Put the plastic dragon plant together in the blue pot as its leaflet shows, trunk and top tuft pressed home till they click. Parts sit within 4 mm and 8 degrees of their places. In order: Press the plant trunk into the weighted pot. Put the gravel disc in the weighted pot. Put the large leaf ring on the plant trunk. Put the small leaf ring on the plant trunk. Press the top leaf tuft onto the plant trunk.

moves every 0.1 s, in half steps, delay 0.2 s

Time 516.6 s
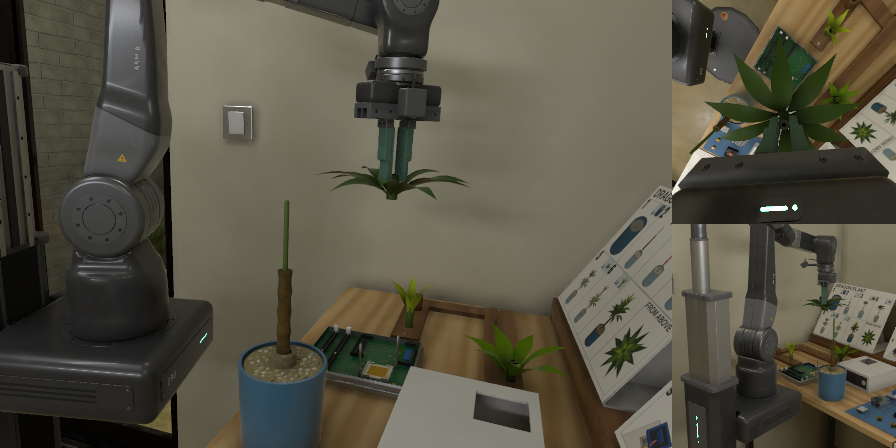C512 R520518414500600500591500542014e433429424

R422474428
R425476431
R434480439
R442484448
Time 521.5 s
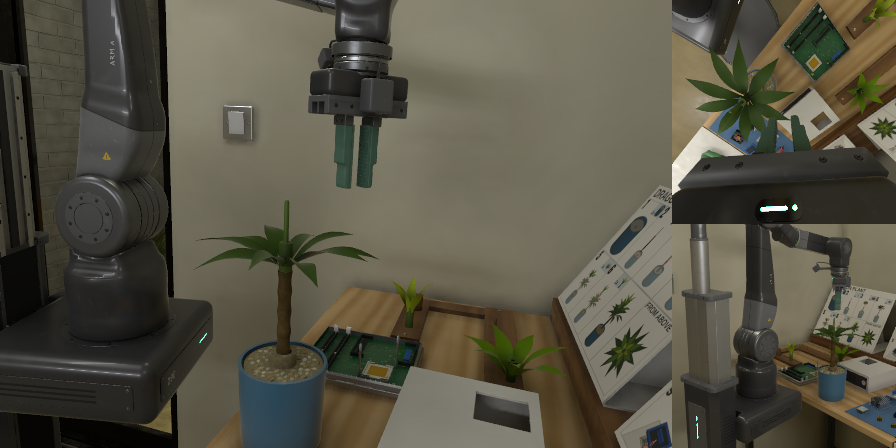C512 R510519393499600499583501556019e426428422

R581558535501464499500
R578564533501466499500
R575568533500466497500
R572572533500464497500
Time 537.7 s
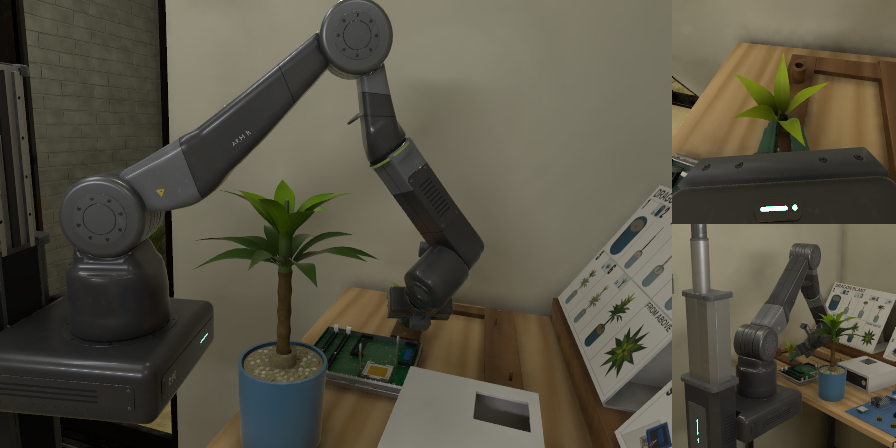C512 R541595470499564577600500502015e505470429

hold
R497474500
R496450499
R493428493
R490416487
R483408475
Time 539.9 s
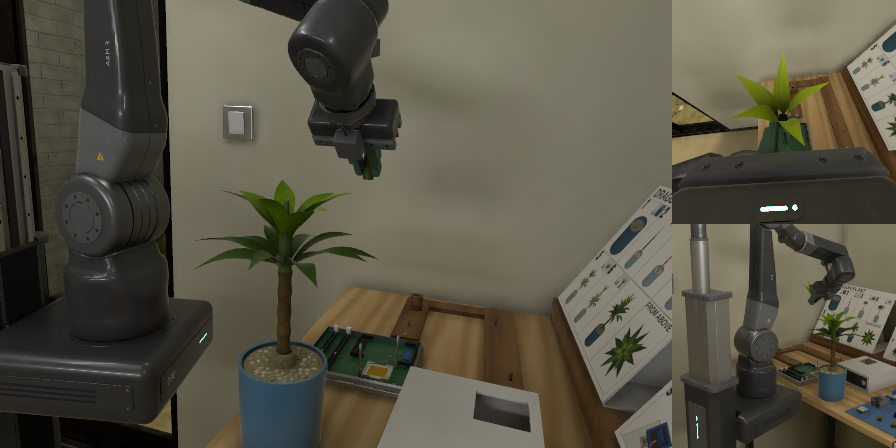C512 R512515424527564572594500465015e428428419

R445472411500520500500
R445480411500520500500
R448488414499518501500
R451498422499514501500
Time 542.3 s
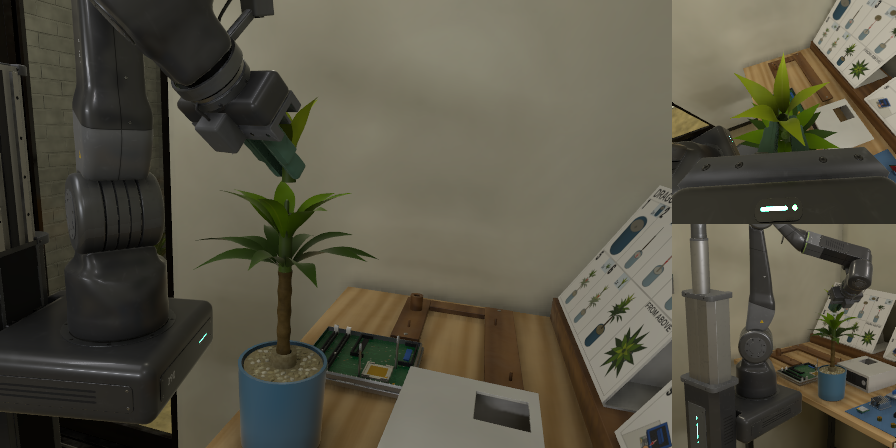C512 R488514386544564563582500443015e422428418

R499520501
R499520501
R500522503
R501526501
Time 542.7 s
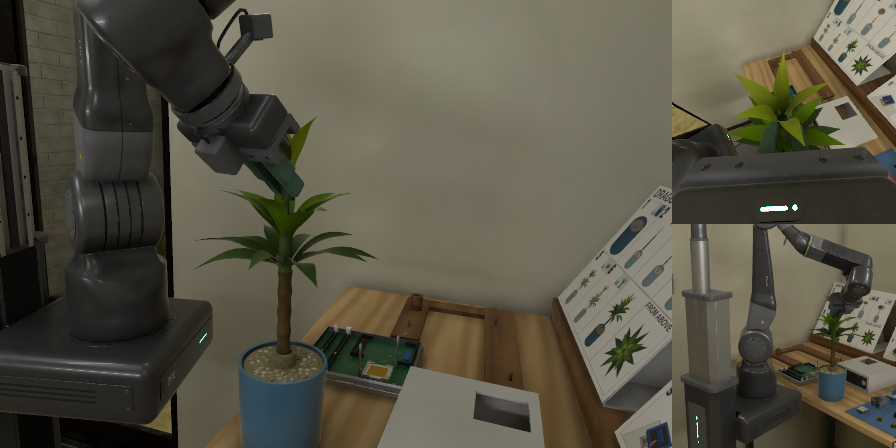C512 R488519385544564563582500443015e424428416

R501526501
R501526501499502501500
R503526503
R503528503
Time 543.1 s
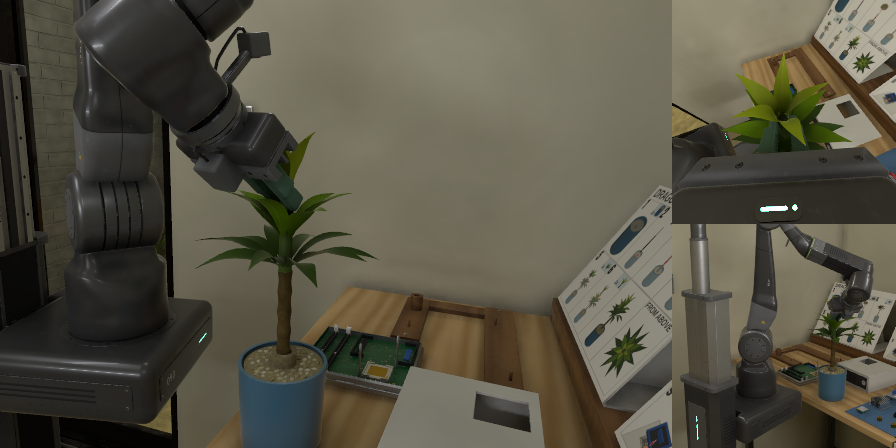C512 R488523385544563564582500443015e426428413

hold
hold
R503520503
R503510503
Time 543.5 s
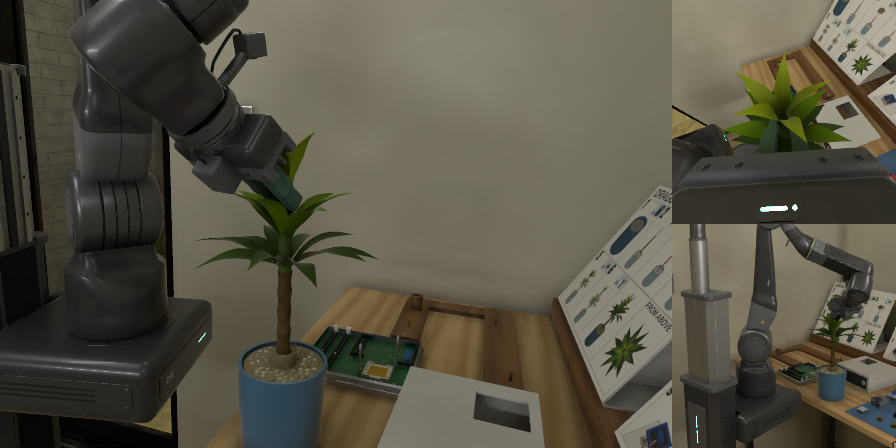C512 R488523385546562564582499442015e427428412

R503502503
R501496501
R501494501
hold
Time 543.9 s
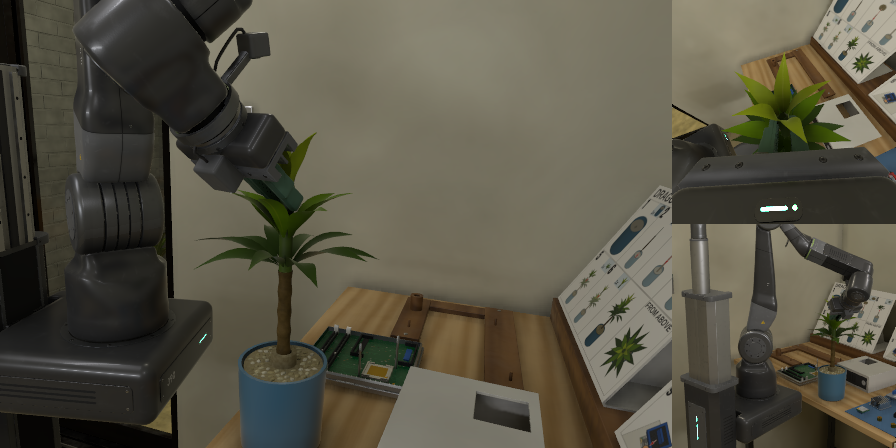C512 R488523385545563563582500442015e426428413

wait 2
R497494500500500500510
R497494500500500500507
hold
R499494501
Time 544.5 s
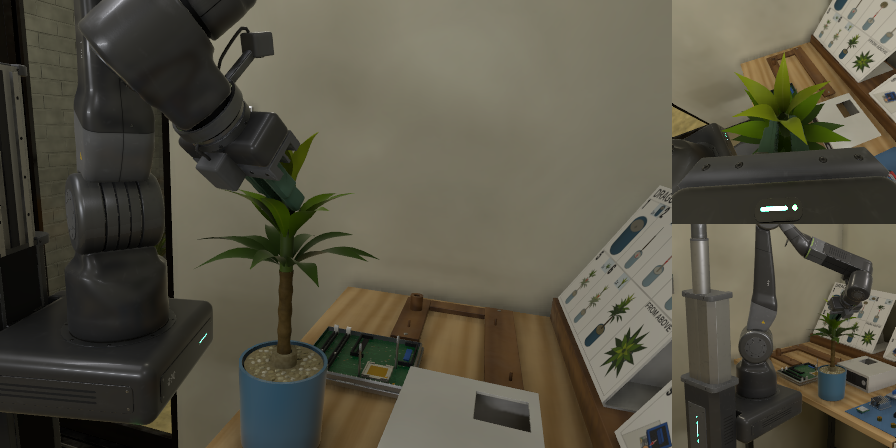C512 R488523385544564563582500442015e426428414

hold
hold
R494494494
R484480482
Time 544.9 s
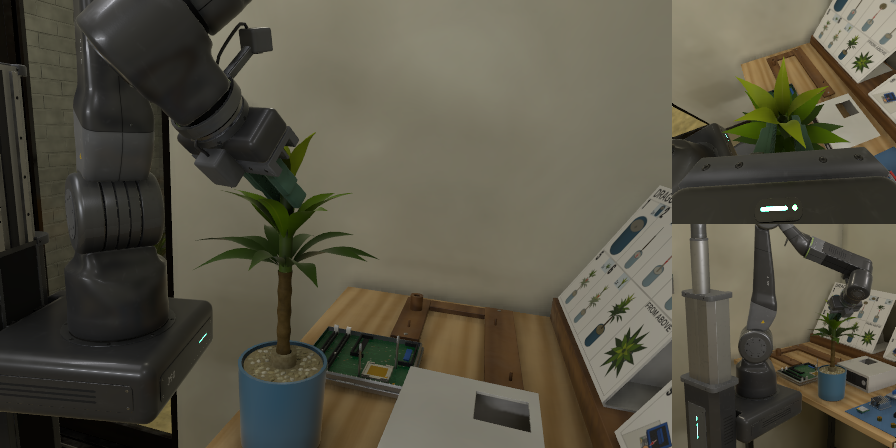C512 R488522385544564563582500442022e425428414

R475464466499500499506
R467454456
R465448450500500500514
R462444445
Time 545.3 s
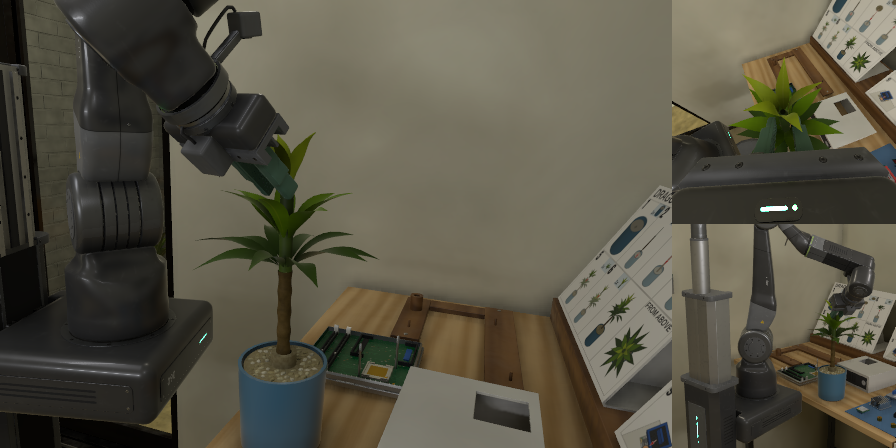C512 R485518381545564562582500442022e424428415

R465448450501498501510
R472460463
R483476477500500500500
R494490492
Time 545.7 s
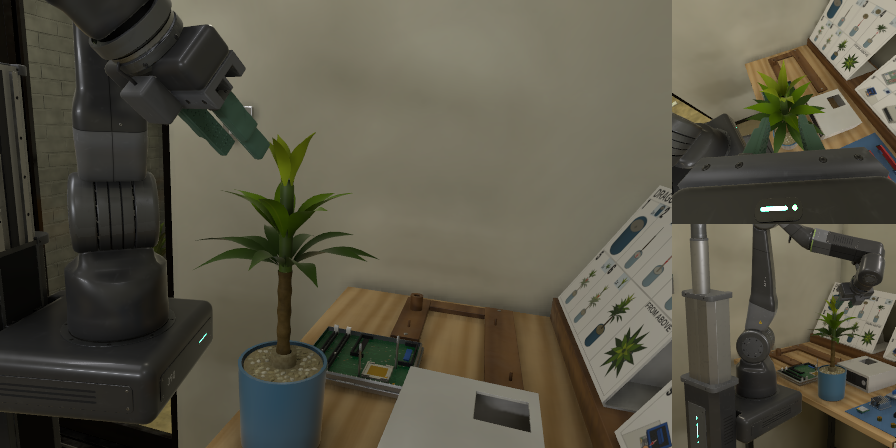C512 R477506370544564563582500442040e424428413

hold
hold
hold
hold
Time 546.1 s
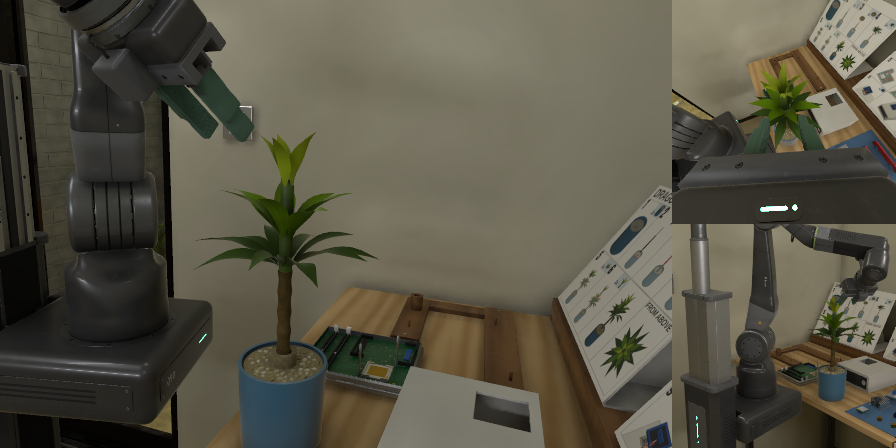C512 R475503366544564563582500442040e424428412

hold
hold
hold
hold
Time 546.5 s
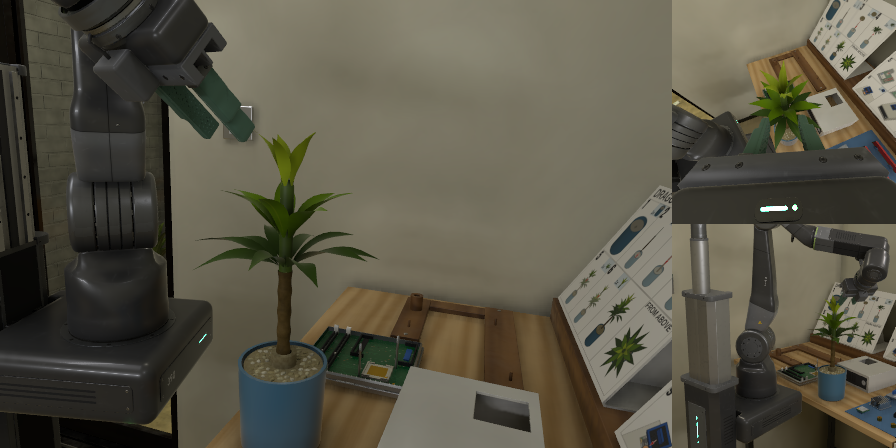C512 R475503367544564563582500442040e424428412

hold
hold
hold
hold
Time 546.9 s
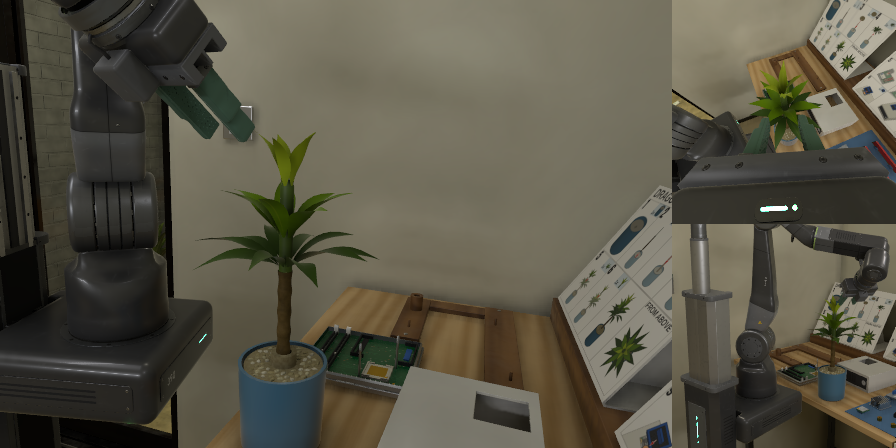C512 R475503367544564563582500442040e424428412

done
